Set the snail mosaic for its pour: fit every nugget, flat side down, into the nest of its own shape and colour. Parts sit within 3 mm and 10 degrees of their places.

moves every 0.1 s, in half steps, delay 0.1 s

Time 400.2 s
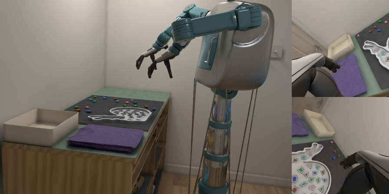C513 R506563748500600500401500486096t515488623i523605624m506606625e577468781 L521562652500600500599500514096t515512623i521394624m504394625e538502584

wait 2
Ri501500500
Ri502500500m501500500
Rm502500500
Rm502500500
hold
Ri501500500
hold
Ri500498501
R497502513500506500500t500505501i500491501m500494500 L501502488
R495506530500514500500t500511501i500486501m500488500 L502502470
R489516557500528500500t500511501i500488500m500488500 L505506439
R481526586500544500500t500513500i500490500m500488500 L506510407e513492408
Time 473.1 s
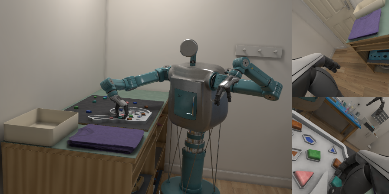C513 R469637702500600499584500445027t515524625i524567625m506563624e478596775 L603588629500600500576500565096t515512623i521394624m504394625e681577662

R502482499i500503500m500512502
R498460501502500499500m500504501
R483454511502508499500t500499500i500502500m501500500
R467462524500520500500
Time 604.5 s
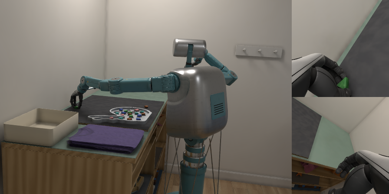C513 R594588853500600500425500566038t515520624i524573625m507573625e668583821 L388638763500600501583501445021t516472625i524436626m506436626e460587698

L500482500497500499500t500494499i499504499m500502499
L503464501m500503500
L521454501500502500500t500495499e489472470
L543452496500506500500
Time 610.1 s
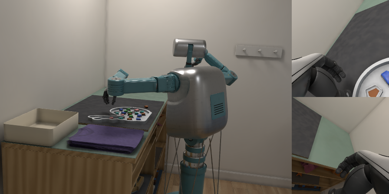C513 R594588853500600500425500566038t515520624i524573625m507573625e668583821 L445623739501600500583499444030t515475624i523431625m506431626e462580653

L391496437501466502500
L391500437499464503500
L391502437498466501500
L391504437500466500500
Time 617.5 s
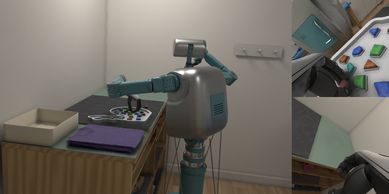C513 R594588853500600500425500566038t515520624i524573625m507573625e668583821 L488636747501600499403501524016t516470625i524439625m507440625e458591687

Li500499500m500499500
L498506501t500501500i500498500m500498500
Lt500501500i500496500m500497500
Lt500503500i500496500m500496501
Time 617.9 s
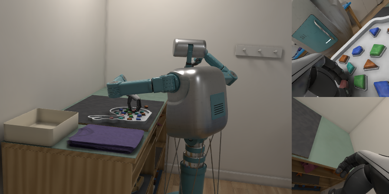C513 R594588853500600500425500566038t515520624i524573625m507573625e668583821 L487636747501600499403501524019t516473625i524438625m507439624e458591687

Li500496500m500492501
Lm500491502
Lt500500499i500498500m500491502
Lm500491503
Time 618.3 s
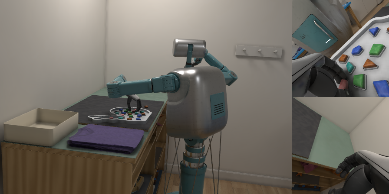C513 R594588853500600500425500566038t515520624i524573625m507573625e668583821 L487637747500600499403501524025t515475625i524433625m506436623e459591687

L503494501m500491503
L502480499501500502500m500491503
L499474503t500495500i500504500m500504500
L497482508
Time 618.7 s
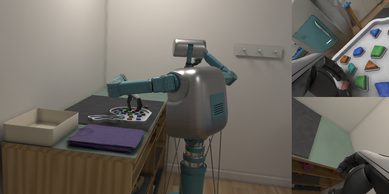C513 R594588853500600500425500566038t515520624i524573625m507573625e668583821 L487634747500600500403500524029t516474624i524433625m506427626e458590687

L498492510i500504500m500507499e500490509
Lt499496500i500504500m500506499
L501500502i500504500m500506500
L500502500t500497500i500504500m500505500
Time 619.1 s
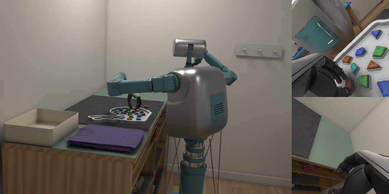C513 R594588853500600500425500566038t515520624i524573625m507573625e668583821 L487632748500600500403500524017t515469624i524438625m506436625e458588689

Lt500497500i500505500m500505500
L500502500t500496500i500505500m500505500
L500504500i500505500m500505500
Lt500496500i500505500m500505500
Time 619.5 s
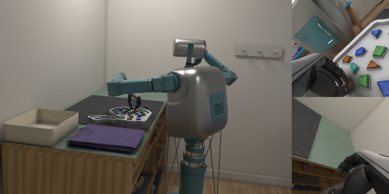C513 R594588853500600500425500566038t515520624i524573625m507573625e668583821 L487633748500600500403500524007t515465624i524444625m506443625e458588689

L500504500t500496500i500505500m500505500
L500504500t500496500m500505500
L500504500t500496500
L500506500t500496500
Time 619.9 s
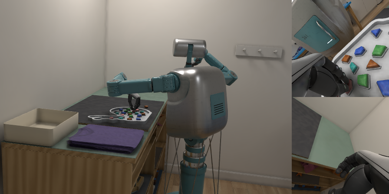C513 R594588853500600500425500566038t515520624i524573625m507573625e668583821 L487634748500600500403500524000t515461624i524449626m507449626e458589689

L500508500t500497499i499503499m500502499
Lt500496498m500502499
L498510501
Lt500496499
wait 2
L498492501502500499500
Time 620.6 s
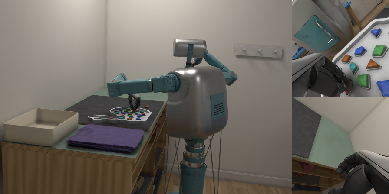C513 R594588853500600500425500566038t515520624i524573625m507573625e668583821 L487634748500600500403500524000t515459624i524450625m507450625e458589689

L499476503t500497499
L507466519502498499500t500502500i500496501m500496500
L522466543500496500500t500512500i502487501m501485501
L536472578500492500500t500519500i502478501m501482500e513482574
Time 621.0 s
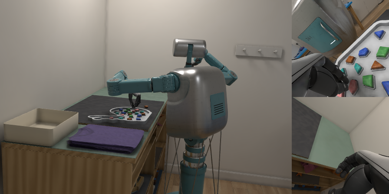C513 R594588853500600500425500566038t515520624i524573625m507573625e668583821 L488629751500600501403500523000t515460624i524448626m507448625e458588690

L548476606500488500500i500484500m500483500e525482597
L554486618500488500500i499489499m499490500e538488609
L557496619500488500500m499495500e549492605
L554506618501486502500e559496602
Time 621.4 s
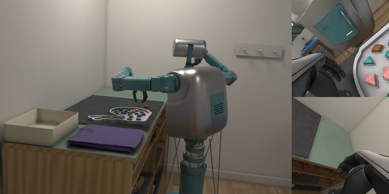C513 R594588853500600500425500566038t515520624i524573625m507573625e668583821 L498625774501600500401501516033t515478624i524429626m507429625e463584710

L551510613503488501500e566496594
L539512585503492501500
L526510554503494501500
L511506526
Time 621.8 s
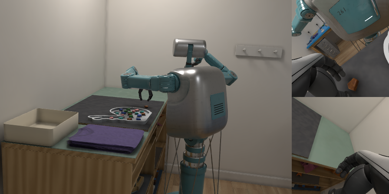C513 R594588854500600500425500566038t515520624i524573625m507573625e668583821 L507627795500600500400500508036t515478624i524428625m506428625e476583730

hold
hold
L500500500
L502504499
L506518490
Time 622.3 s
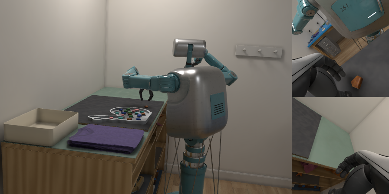C513 R594588853500600500425500566038t515520624i524573625m507573625e668583821 L508627797500600501400500507036t515479624i524428625m506428625e479584733

L509534482497500499500
L507544483
L503546489500500500500t500497500i500502500m500503500
L502534495t500495500i500505500m500505500
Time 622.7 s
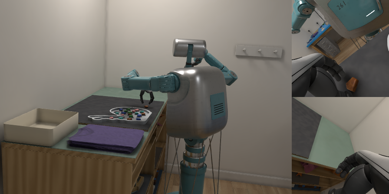C513 R594588853500600500425500566038t515520624i524573625m507573625e668583821 L510633794500600499400500507036t515479624i524428625m506428625e477588730

L500518500t500495500m500505500
L500508500t500496500i500505500m500505500
Lt500496500i500505500m500504500
Lt500501500i499500500m500501500
